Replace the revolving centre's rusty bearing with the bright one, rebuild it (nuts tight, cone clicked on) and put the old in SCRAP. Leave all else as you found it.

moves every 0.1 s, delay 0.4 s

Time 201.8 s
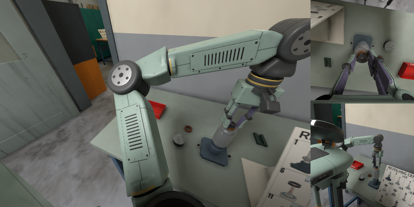C538 R569567311500600500402500517033e484533319

R500500500500442500500e500503502
R500500500500442500500e500502502
R500500500500443500500e499498498
R500500500500441500500e499499499
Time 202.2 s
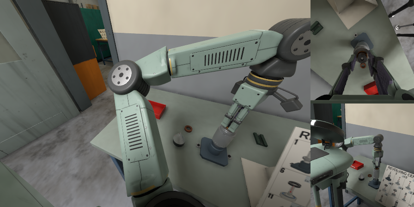C538 R569567311500600500415500448033e484533319

R500500500500442500500e500500500
R500500500500442500500e500501501
R500500500500443500500e500500500
R500500500500442500500e501502501
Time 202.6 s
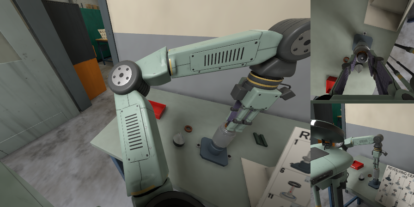C538 R569567311500600500491500400033e484533319

R500500500500442500500e500500500
R500500500500442500500e499497498
R500500500500443500500e500498499
R500500500500443500500e501502502
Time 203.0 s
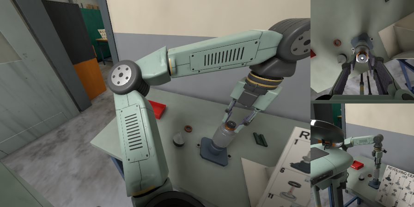C538 R569567311500600500568500427033e483533319

R500500500500442500500e501502502
R500500500500447500500e499496497
R500500500500465500500
R500500500500486500500
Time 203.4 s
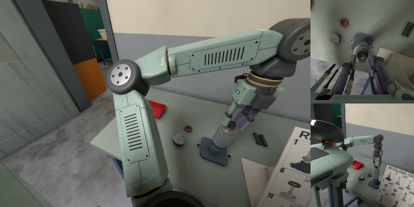C538 R569567311500600500600500500033e483532318

hold
hold
R500500500500500500480
hold
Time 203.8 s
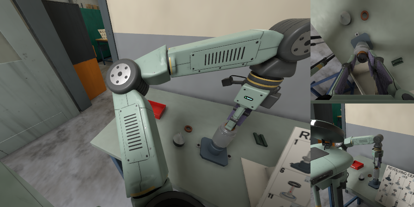C538 R569567311500600500578500563033e483531318

R500500500500501500500
R500500500500505500500
R500500500500524500500e506515511
R500500500500544500500
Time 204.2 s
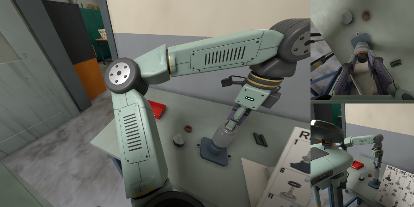C538 R569567311500600500574500567032e483531317

R500500500500556500500
R500500500500557500500e510521514
R500500500500557500500e505509506
R500500500500558500500e502503502
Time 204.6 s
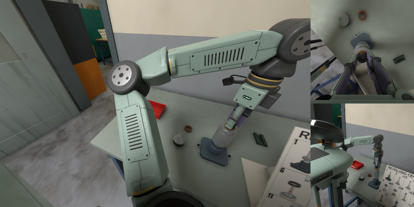C538 R569567311500600500588500548024e484533319

R500500500500558500500e500499499
R500500500500558500500e499498499
R500500500500558500500e499498499
R501500500500558500500e500499500
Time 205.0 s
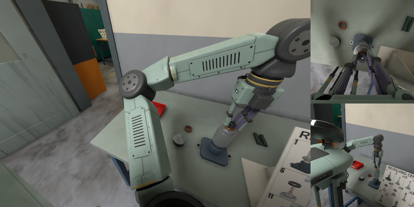C538 R569567311500600500595500469024e488542325

R501500500500557500500e502502501
R500500500500559500500e502503502
R500500500500557500500e500500500
R500500500500558500500e498495497
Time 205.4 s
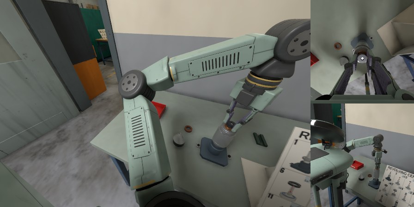C538 R569567311500600500542500409024e487542325

R500500499500558500500e499497498
R500500499500557500500e501501501
R500500499500558500500e502503502
R500500499500558500500e501500500
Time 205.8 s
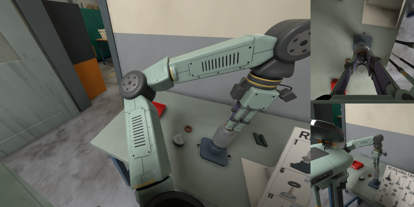C538 R569567311500600500461500408024e488542325

R500500500500558500500e500500500
R500500500500558500500e498497498
R500500500500559500500e499499499
R500500500500559500500e500501500
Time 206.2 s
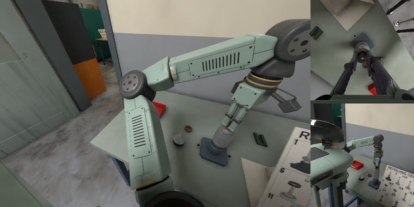C538 R569567311500600500406500466024e488542325

R500500500500558500500e500501501
R500500500500558500500e499500500
R500500500500557500500e502506504
R500500500500553500500
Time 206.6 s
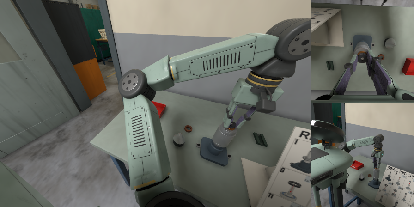C538 R569567311500600500411500546024e488541325

R500500500500535500500
R500500500500514500500
hold
hold
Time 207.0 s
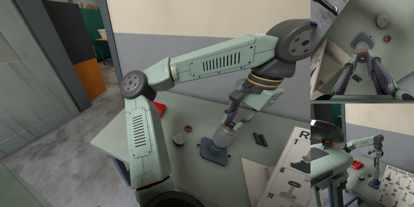C538 R569567311500600500474500597024e488542325

R500500500500500500510
R500500500500496500509
R500500500500478500500e491486492
R500500500500459500500
R500500500500449500500
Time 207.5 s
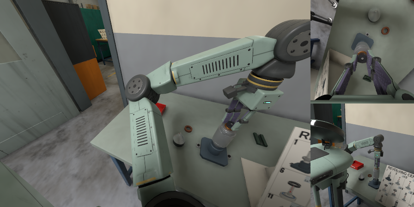C538 R569567311500600500495500600024e491547328

R500500500500445500500e484470479
R500499500500445500500e488477483
R500499500500446500500e494488491
R500500501500445499500e497497497
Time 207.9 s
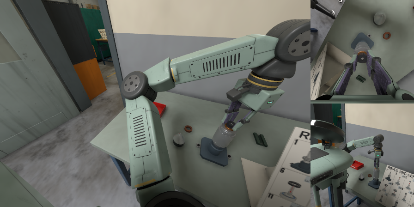C538 R570567311500600500467500594024e488542325

R500501500500446500500e498501500
R500500500500446500500e500502501
R500500500500447500500e499499500
R500500500500446500500e500501501
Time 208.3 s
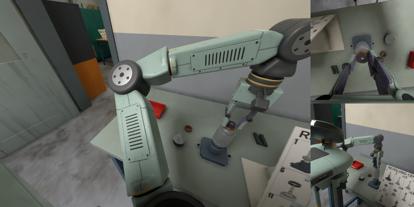C538 R570567311500600500410500543033e484533319

R499500500500445500500e500502502
R500500500500446500500e501504503
R500500500500447500500e501502501
R500500500500446500500e500500499
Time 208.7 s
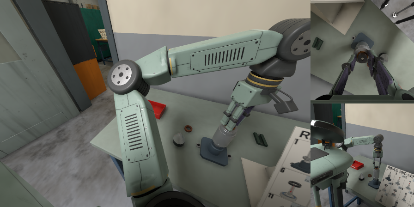C538 R570567311500600500403500478033e483532319

R500500500500445500500e499498498
R500500500500446500500e500499500
R500500500500447500500e500501501
R500500500500447500500e500499499
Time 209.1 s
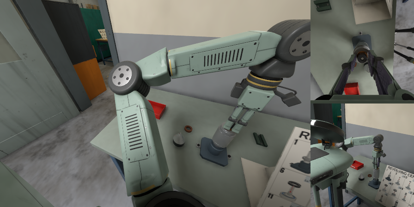C538 R569567311500600500446500416033e484534319

R500500500500445500500e499498498
R500500500500446500500e500500500
R500500500500447500500e501501501
R500500500500446500500e500499499
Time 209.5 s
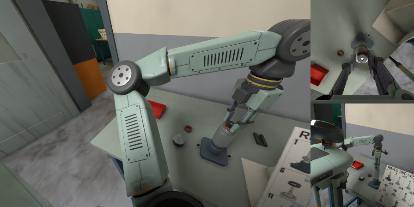C538 R569567311500600500529500404033e483533319

R500500500500446500500e500497498
R500500500500445500500e500499500
R500500500500449500500e500500500
R500500500500467500500
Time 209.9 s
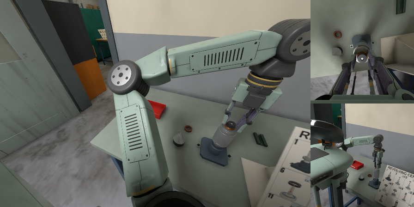C538 R569567311500600500588500453033e483533319

Re500500500
hold
hold
R500500500500500500480
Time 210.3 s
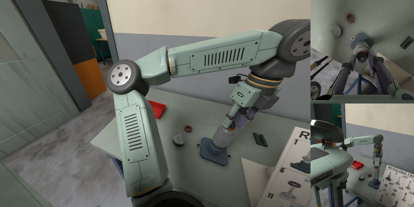C538 R569567311500600500597500526033e483532318

hold
R500500500500501500500
R500500500500505500500
R500500500500522500500
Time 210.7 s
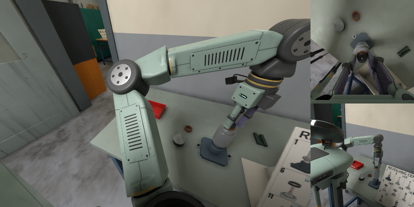C538 R569567311500600500593500537033e483532318

R500500500500541500500
R500500500500552500500
R500500500500555500500e510519513
R501500500500554500500e504508505
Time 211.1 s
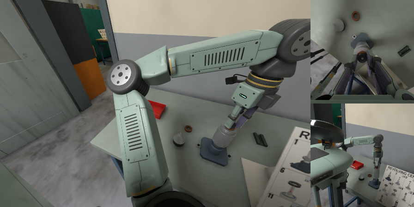C538 R569567311500600500593500537025e483533319

R501500500500553500500e501502501
R500500500500553500500e500501500
R500500500500555500500e499499499
R500500500500555500500e499498499
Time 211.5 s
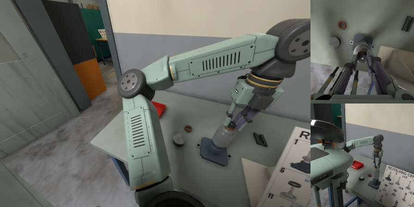C538 R569567311500600500595500469024e487541324

R500500500500555500500e500499500
R500500500500555500500e501501501
R500501500500554500500e500499499
R500501499500554500500e499497498
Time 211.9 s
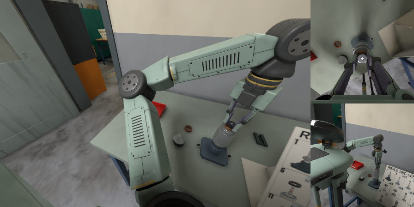C538 R569567311500600500548500412024e487542325

R500501499500553500500e500500500
R500501499500554500500e501502501
R500501500500554500500e502502501
R500501500500555500500e502503502
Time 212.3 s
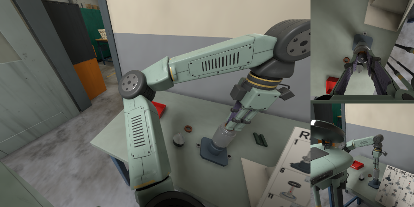C538 R569567311500600500481500402024e487542325

R500501500500554500500e501503502
R500501500500555500500e500499500
R500501500500555500500e498497498
R500501500500553500500e498499499
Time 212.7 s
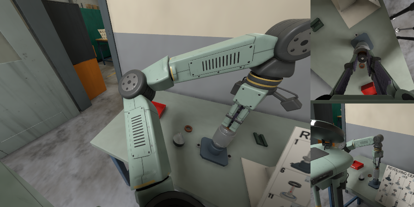C538 R569567311500600500418500442024e487542325

R500501500500553500500e500502501
R500501500500555500500e499500500
R500501500500554500500e503507504
R500501500500554500500e503507504
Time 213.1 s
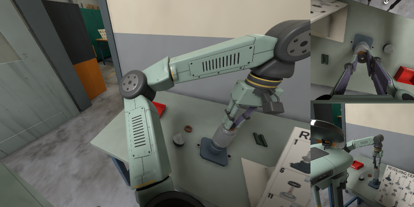C538 R570567311500600500404500526024e488542325

R500501500500551500500e505510506
R500501500500533500500
hold
hold
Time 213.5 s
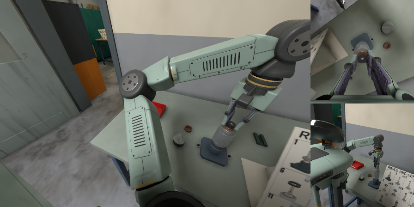C538 R570567311500600500441500580024e488542325

hold
R500501500500501500511
hold
hold
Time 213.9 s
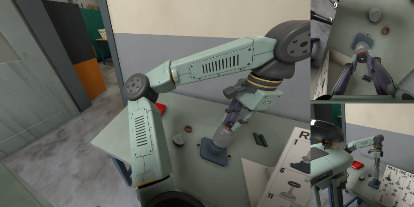C538 R569567311500600500494500600024e490546327

hold
hold
hold
hold
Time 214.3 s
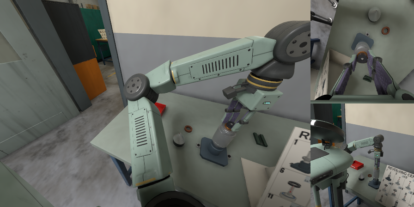C538 R569568311500600500495500600028e490546327

hold
R500491500500492500540
R499482501500485500540
R493477502500481500540
R485481504500481500538
R472488509500481500500e470492487
R461497513500482500500e460501486
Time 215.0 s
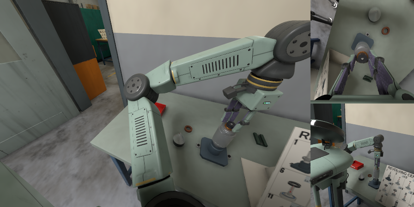C538 R569567311500600500492500600036e490545327

R454504515500481500500e454508485
R452510516500481500500e452511482
R455518515500481500500e450504473
R460526513500482501500e454505472
